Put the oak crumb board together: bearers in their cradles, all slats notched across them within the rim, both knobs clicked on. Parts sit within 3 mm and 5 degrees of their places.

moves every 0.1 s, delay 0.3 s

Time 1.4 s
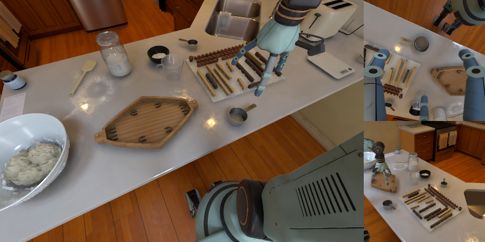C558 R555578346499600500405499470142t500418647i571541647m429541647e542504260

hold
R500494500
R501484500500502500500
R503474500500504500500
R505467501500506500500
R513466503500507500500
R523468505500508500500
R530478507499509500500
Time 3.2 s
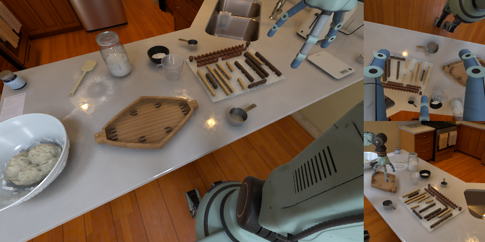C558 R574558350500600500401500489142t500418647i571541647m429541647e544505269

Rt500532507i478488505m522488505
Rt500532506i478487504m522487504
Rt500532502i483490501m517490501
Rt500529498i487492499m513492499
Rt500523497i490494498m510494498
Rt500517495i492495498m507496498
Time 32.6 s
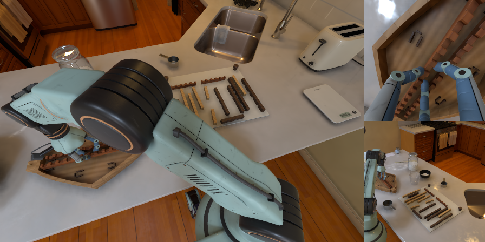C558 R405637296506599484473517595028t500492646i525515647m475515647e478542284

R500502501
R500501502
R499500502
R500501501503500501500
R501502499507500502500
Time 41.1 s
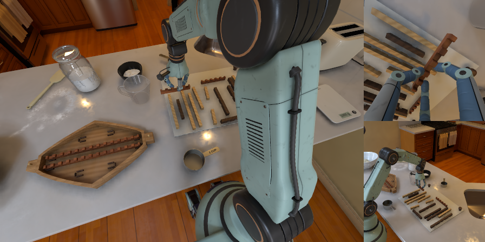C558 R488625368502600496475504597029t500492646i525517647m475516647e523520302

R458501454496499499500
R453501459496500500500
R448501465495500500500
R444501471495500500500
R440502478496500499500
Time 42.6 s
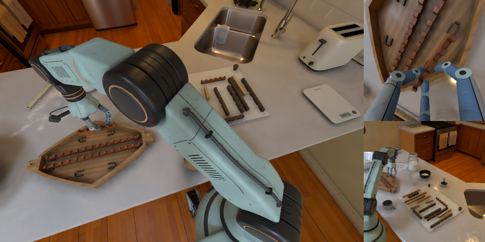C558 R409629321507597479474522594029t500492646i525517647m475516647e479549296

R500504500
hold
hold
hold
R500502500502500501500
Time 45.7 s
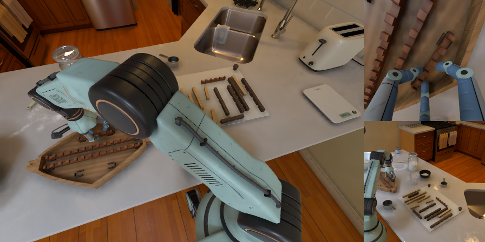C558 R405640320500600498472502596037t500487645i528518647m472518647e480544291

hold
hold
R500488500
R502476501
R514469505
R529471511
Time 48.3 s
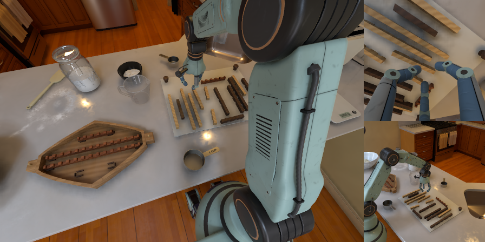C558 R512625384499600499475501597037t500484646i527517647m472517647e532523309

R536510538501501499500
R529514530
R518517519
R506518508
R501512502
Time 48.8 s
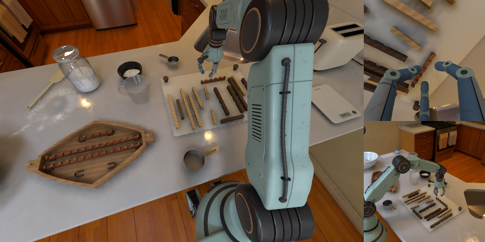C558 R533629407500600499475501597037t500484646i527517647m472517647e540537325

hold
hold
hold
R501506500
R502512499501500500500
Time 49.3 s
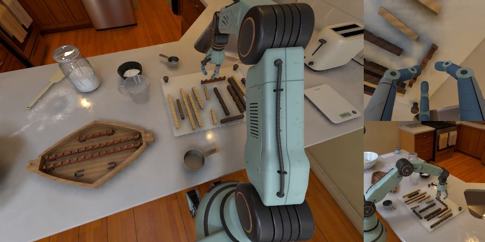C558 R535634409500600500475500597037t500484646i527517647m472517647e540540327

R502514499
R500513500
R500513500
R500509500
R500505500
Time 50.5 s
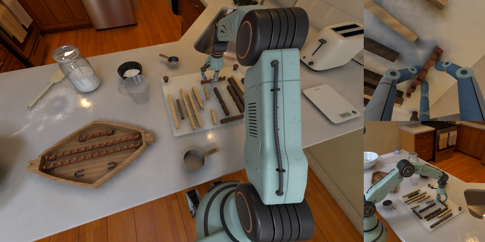C558 R536642409500600501475499597036t500485646i527516647m473516647e540542329

Ri499499500
Rt500505500i499498500m502498500
Rt500505499i498496499m502497499
Rt500506498i498495499m502496498
Rt500509496i497493499m502495498
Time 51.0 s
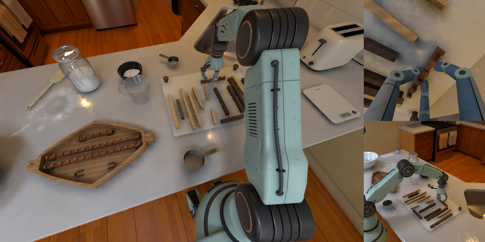C558 R536642409500600501475499597030t500491647i525516647m475516647e540542329

Rt500511494i497493499m502494498
Rt500512493i497492498m502493498
hold
R500498500
R500488500m500499500
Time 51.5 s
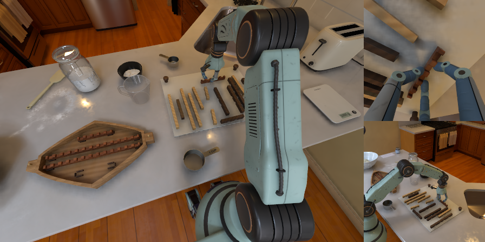C558 R536642409500600501475499597028t500492647i525515647m475515646e540542329

R499477499
R493469493m500498500
R485467485t500510495m500495500
R472473473499499500500
R461483463498499500500t500509495m500495500
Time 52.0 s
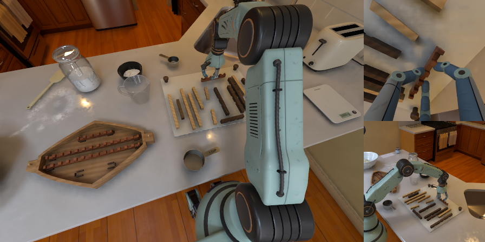C558 R534634407500600501475499597028t500493646i525514647m476519647e540538326

R456491458497500500500
R455495457497500499500
R455498456497500499500
R455499456497500500500
R454500456496500500500
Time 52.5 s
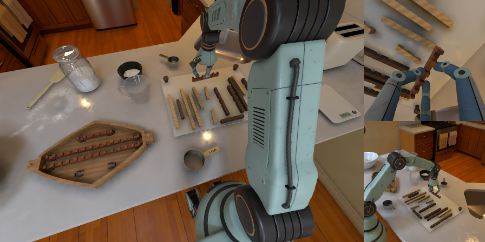C558 R517625390500600499475501597028t500493646i525514647m476519647e533525312

R454500456496500500500
R454500457496499500500
R454500457496499500500
R454500457497500499500
R454500457497500499500
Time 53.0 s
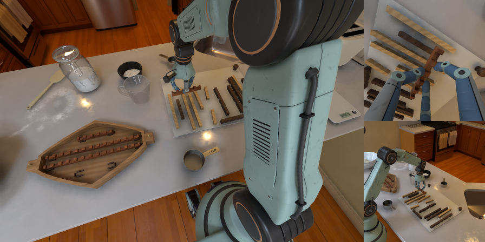C558 R492624366502600494475506596028t500493646i525514647m476519647e525519300

R454501456496500500500
R454500456496500500500
R454500456497500500500
R454500457497500500500
R454500457496500500500
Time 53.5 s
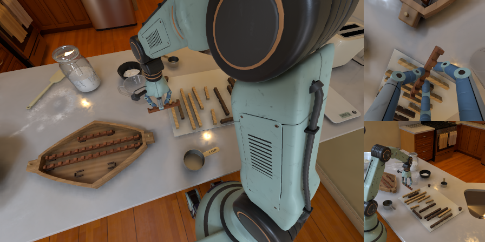C558 R465624339504599488474513596028t500493646i525514647m476519647e517518293

R454500457496500500500
R453501457497500500500
R453501456497500500500
R453501456496499500500
R454501457
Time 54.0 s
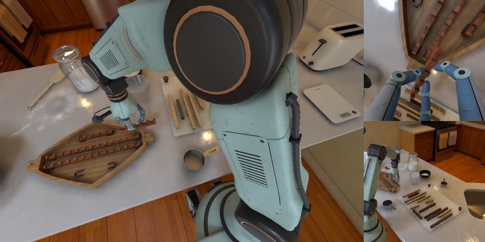C558 R443624317506598483474518595028t500493646i525514647m476519647e505521288

R456503459497500501500
R458506460
R463511465
R471515473499500500500
R484518485
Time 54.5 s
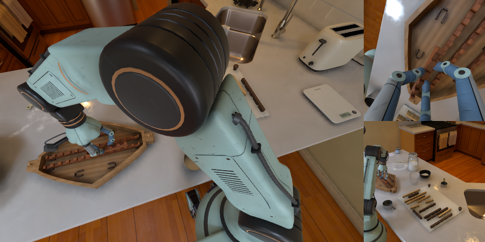C558 R417625291507597479474522594028t500493646i525514647m476519647e489529282

R494518495
R499511500
R500504501
hold
hold
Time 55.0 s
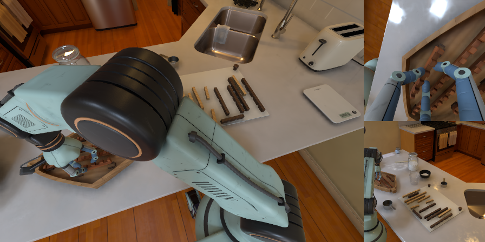C558 R409633283507597478474523594028t500493646i525514647m476519647e482536280

R500500500500501501500
R500502499503503501500
R500504499506504500500
R499505498507505500500
R499506498506504500500
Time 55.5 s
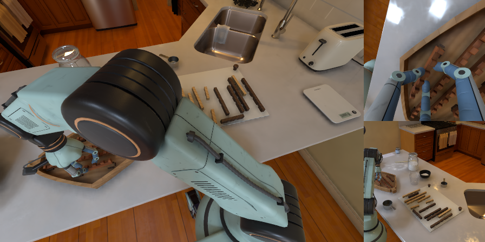C558 R409634283506597478475523594028t500493646i525514647m476519647e482535280

R500506499
R500505500502501500500
R500505500
R500505500
R500504500
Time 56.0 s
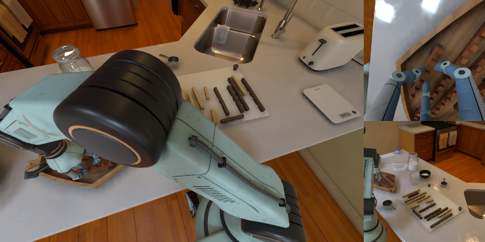C558 R409637283505599487481514597028t500493646i525514647m476519647e482534278

R500503501
R500502501
hold
R499501501
R499501502
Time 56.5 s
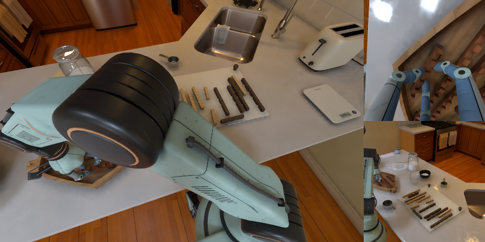C558 R409639283505599488481513597028t500493646i525514647m476519647e481535278

R500501501503500501500
R501501499506500502500
R501502496510500503500
R501503495512500503500
R501502497509500502500
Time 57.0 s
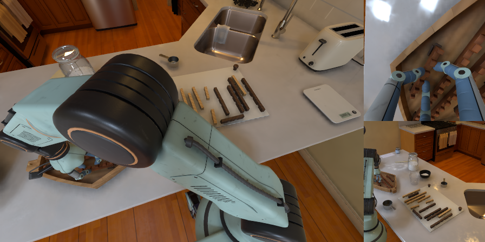C558 R408640283504600492481509598028t500493646i525514647m476519647e481534277

R500500499
hold
hold
Rt500497499i502501500m495496499
Rt500496499i503502500m494497499
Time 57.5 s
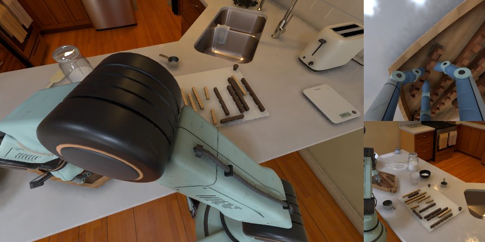C558 R409640282500600504481496598028t500493646i525514647m476519647e483532273

Rt500496499i504502500m494497499
Rt500496499m494497499
Rt500496499i501500500m496496499
Rt500495500i499499500m499496500
Ri498499500m502497501
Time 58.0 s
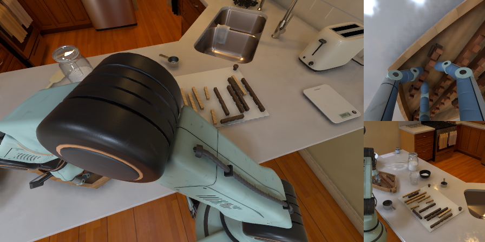C558 R409640282500600504481496598036t500488645i528516647m471517646e483532273

Rt500499501m504500501
Rt500502501m505502501
Rm506503501
Rt500502500
Rt500501500m500501500
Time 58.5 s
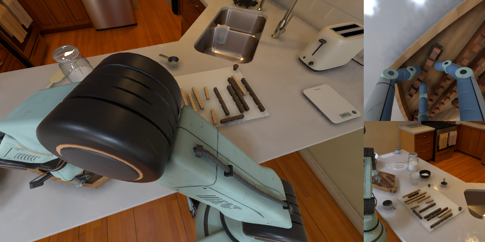C558 R409640282500600504481496598037t500484645i527515647m472515647e483532273

Rm498499499
R500500500501500501500t500500501i501501500
R500500499505499502500
R501500498510497502500t500499501
R501500497513496503500
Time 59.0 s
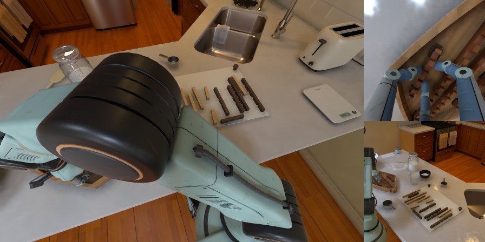C558 R409640282500600504481496598035t500485646i527515647m474517647e483532273

R502500497513496503500
R501500498511496503500
R500500499508497502500
R500500499505499501500
hold
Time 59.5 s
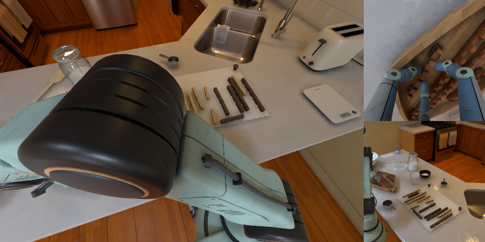C558 R409641282495597523476476594037t500485647i528516647m473516646e484529268

hold
hold
Rt500505500i497498500m503498500
hold
Rt500506499
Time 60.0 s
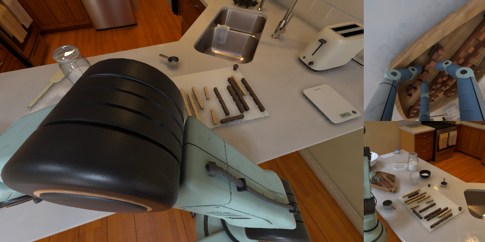C558 R409640282493595529475470592037t500485647i528516647m473516646e484529267

Rt500508498
Rt500508497i498499499m501498500
Rt500508497i498498499m501497500
Rt500509496i497496498m501495499
Rt500509496i497494498m502493499
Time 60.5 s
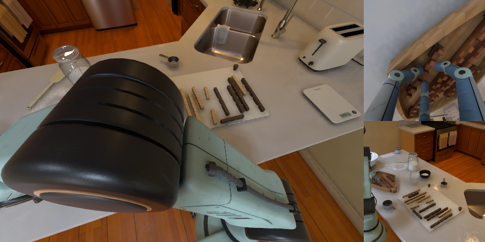C558 R409640282493596529475470592029t500491647i525516647m475516647e484529267

Rt500509496i497493498m502492499
Rt500510495i497492498m503492498
hold
hold
R500496501
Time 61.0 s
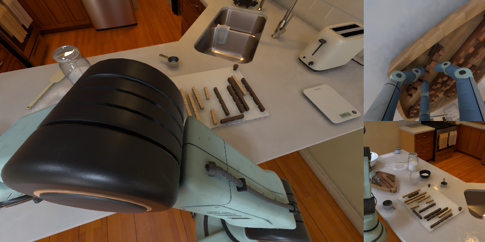C558 R409640282493596529474470592028t500492647i525515647m475515647e484529267

R500493501
R500492500
R500494500
R500496500
hold
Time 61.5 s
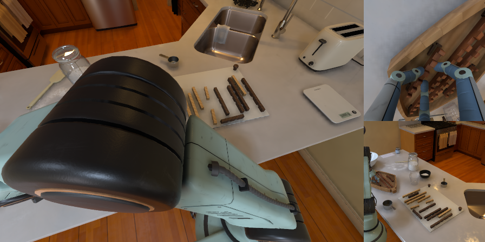C558 R409639282493596529475470592028t500492647i525515646m475515647e485528267

hold
hold
R500499501496500499500
R500498502493500498500
R500498502492500498500
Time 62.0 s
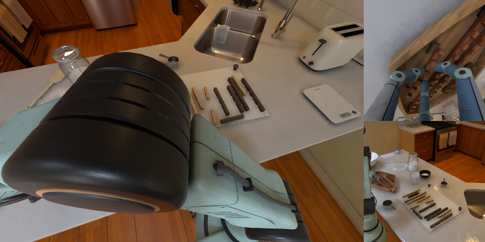C558 R409637282493596529475470592028t500492647i525515646m475515647e486528267

R499498502491500498500
R499498502491500497500
R499498502492499497500
R500499502492499498500
R500498502491500498500
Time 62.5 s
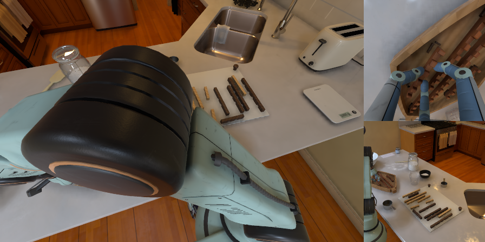C558 R409636282497599514474486595028t500492647i525515646m475515647e486529270

R500498502491500497500
R499498502492500497500
R499499502492500497500
R499498502492500498500
R499498502491500498500
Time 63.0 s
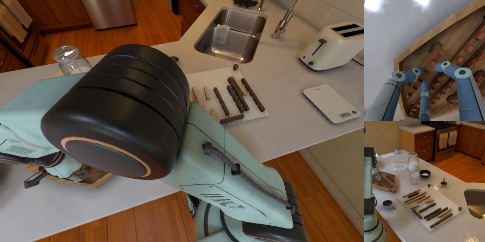C558 R409635283502600499472502596028t500492647i525515646m475515647e484531274

R500499502492500498500
R500499501495500498500
hold
R500500500
hold
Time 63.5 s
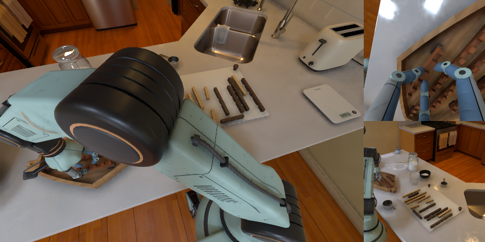C558 R409634283506599485473516595028t500492647i525515646m475515647e482534278

R500501500
R499503500
R499505499
R499505499
R500505500501499500500
R500506500
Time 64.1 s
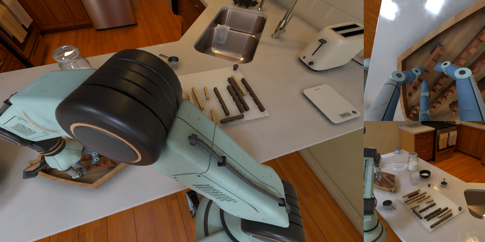C558 R408635283506599485473516595028t500492647i525515646m475515647e482535278

R500505500
R500505500
R500504500
R500504500
hold
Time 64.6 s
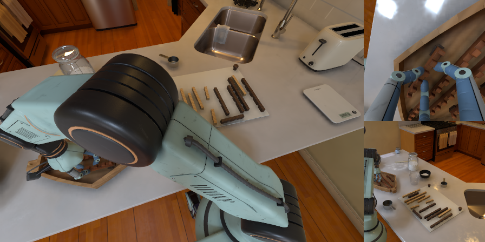C558 R408638283506599486472515595028t500492647i525515646m475515647e481536278

R500502500
R500501501
R500501502
R500501501502500501500
R500501499505500502500
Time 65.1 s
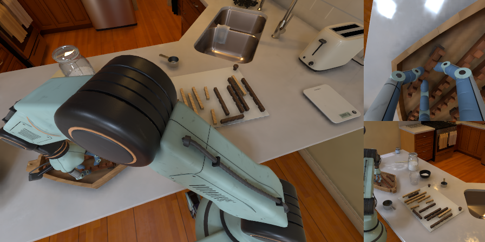C558 R408639283506599486472515595028t500492647i525515646m475515647e480536278

R500502497509500503500
R501503496512500503500
R500502496510500503500
R500501498
R500500500501500500500
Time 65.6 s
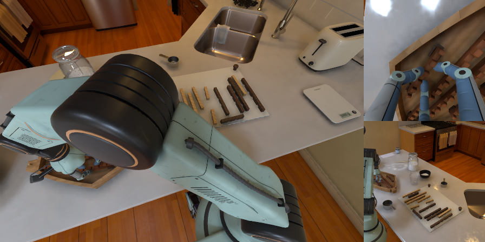C558 R408640283503600495472505596028t500492647i525515646m475515647e482534275

hold
Rt500504497i502501500m498501500
Rt500496499i503502500m497502500
Ri504502500m496502500
Ri505501500m496500500
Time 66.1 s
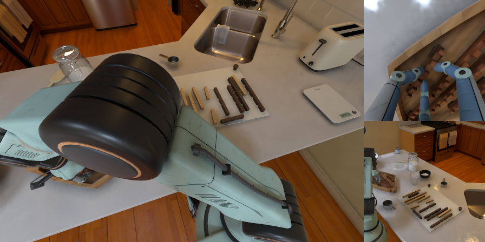C558 R408641283501600502472499596028t500492647i525515646m475515647e482533274

Rt500495500i502499500m499499500
Rt500496501i500499500
Ri498499500
hold
hold
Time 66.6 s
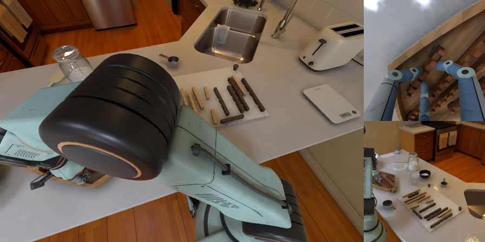C558 R408641283501600502472499596037t500486646i529517646m471516647e482533274

hold
R500488500t500501500
R502476502
R511470509500502500500
R522471518500504500500
R535477529500509500500
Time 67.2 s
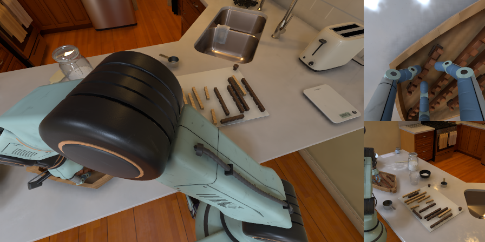C558 R409635283501600502472499596037t500485647i527516646m472516647e484531274

R544486537500514500500
R548492540500519500500
R549496540500522499500
R550499541500524499500
R550500542500524499500
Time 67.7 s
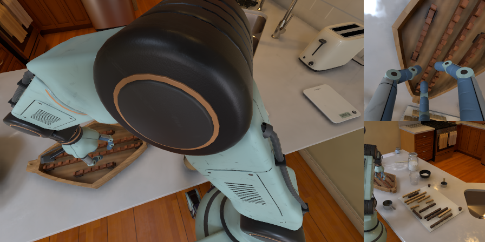C558 R428625299500600501492499600036t500485647i527516646m472516647e501520279

R549500541500523500500
R550500541500524500500
R550500541500524499500
R550500542500524499500
R550500542501523500500
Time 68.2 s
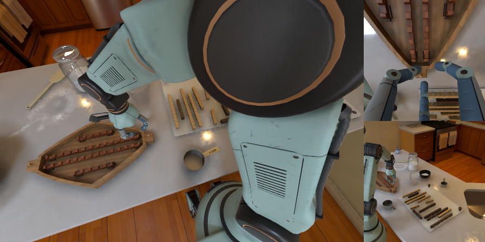C558 R454625322500600500536500593036t500485647i527516646m472516647e517514284

R549500541501523500500
R550500542501524499500
R549500542501524499500
R549500542501523499500
R549500541500523499500
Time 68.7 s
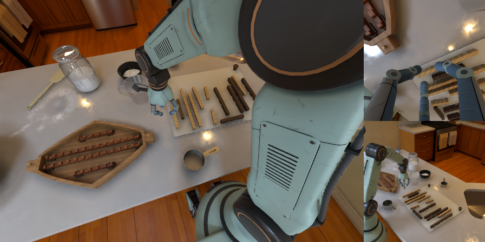C558 R481624345500600500573500568036t500485647i527516646m472516647e526513288

R550501542501523499500
R549502542501523500500
R548503541501521500500
R546506539501517499500
R539510534501511499500
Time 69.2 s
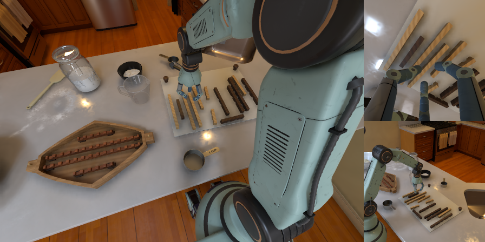C558 R508625368499600500595501531036t500485647i527516646m472516647e533516298

R531514528501507499500
R519518517
R508518507
R501511502
R500504500
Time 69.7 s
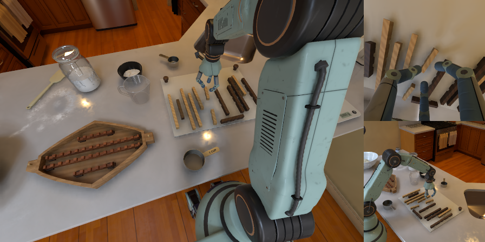C558 R527631384500600500599500511036t500485647i527516646m472516647e537523310

R500501500500500500500
hold
Rt500496500i499499500m502499500
hold
hold
hold
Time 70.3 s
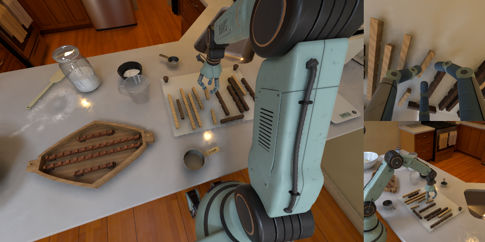C558 R527634385500600500599500511036t500485647i527516646m472516647e537524311

hold
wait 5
R502506500
R503512499499500500500
R502515499
R501515500
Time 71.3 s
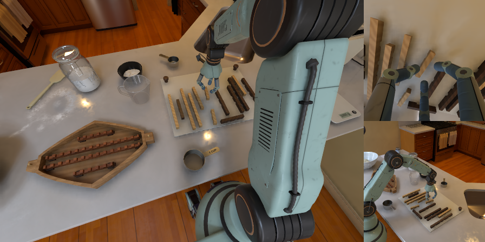C558 R527634385500600501599500511037t500481647i526515646m474515647e537525312

R500513500
R500509500
R500505500
hold
hold
